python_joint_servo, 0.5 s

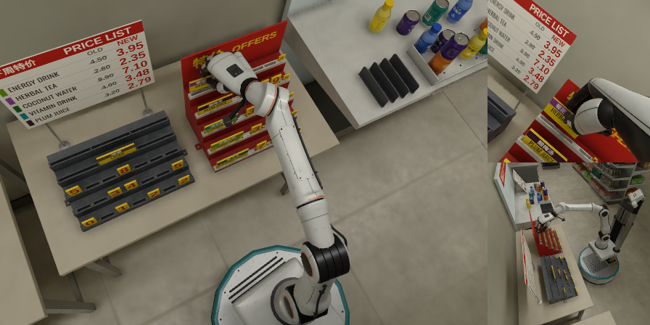R joints 16 9 76 14 45 -41, 764 -115 301, 39 1 -92, 92 3 39, 0, tips 25 75 170, 30 97 182, 4 90 182, -13 47 95, -28 47 89. Torso joints 262. Base. Camera 223 278 1353, 24 -28 -93, -58 -81 9
arm.servo_j([0.288, 0.161, 1.323, 0.236, 0.792, -0.724])
arm.gripper.move(0.000)
arm.move_thumb(0.025, 0.075, 0.170)
arm.move_index(0.030, 0.097, 0.182)
arm.move_middle(0.004, 0.090, 0.182)
arm.move_ring(-0.013, 0.047, 0.095)
arm.move_little(-0.028, 0.047, 0.089)
torso.move(0.262)
base.move(0.000, 0.000, 0.000)

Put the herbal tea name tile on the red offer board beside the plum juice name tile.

arm.servo_j([0.303, 0.160, 1.370, 0.287, 0.745, -0.762])
arm.move_thumb(0.023, 0.081, 0.168)
arm.move_index(0.030, 0.090, 0.181)
arm.move_middle(0.005, 0.085, 0.180)
arm.move_ring(-0.013, 0.046, 0.095)
arm.move_little(-0.027, 0.048, 0.089)
